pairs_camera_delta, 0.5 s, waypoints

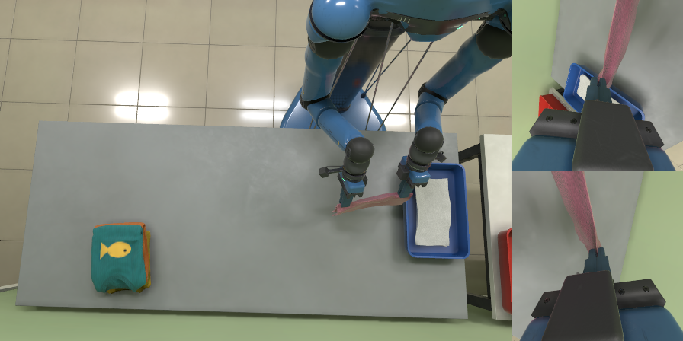R 284 101 1261, -3 71 71, 16 70 -69, 4. L 475 72 1267, -5 71 70, -18 -70 69, 3. Base. Camera 1452, 1 -17 -99

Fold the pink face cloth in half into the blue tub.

R: position x=+34 y=+48 z=-16 rotation rx=-0.6 ry=-2.2 rz=-12.2 grip=-3 | L: position x=+24 y=+9 z=-9 rotation rx=-1.2 ry=-3.8 rz=-11.0 grip=-1
